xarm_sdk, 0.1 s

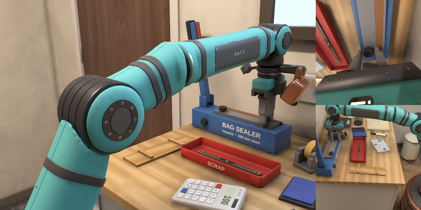R 874 265 99, 0 0 -100, 92 39 0, 35. Base. Camera 246 -423 417, 37 88 -29, 92 -39 -4
arm.set_servo_cartesian([874.4, 264.6, 99.4, -180.0, 0.0, 113.2])
arm.set_gripper_position(271)
base.move(0.0, 0.0, 0.0)

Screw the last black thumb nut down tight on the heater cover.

arm.set_servo_cartesian([874.0, 265.0, 100.0, -180.1, 0.1, 150.8])
base.move(-0.2, 0.0, 0.0)
